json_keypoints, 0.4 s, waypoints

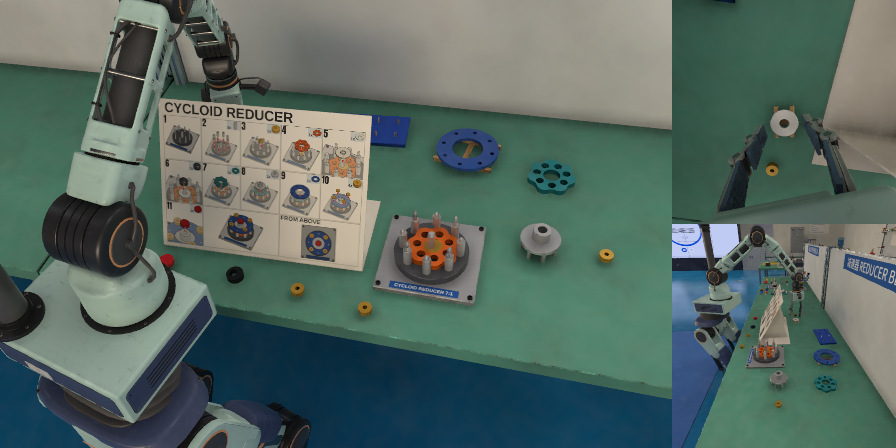R 530 155 47, 0 0 -100, -78 -63 0, 63. Base. Camera -341 -643 1024, 57 37 -74, 47 -88 -8
{"arm": {"points": [529.6, 155.3, 167.4, 562.0, 181.3, 47.4, 497.2, 129.0, 47.4]}, "base": [0.0, 0.0, 0.000]}

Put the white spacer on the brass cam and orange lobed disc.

{"arm": {"points": [529.1, 155.0, 152.5, 559.6, 179.5, 32.5, 498.8, 130.3, 32.5]}}
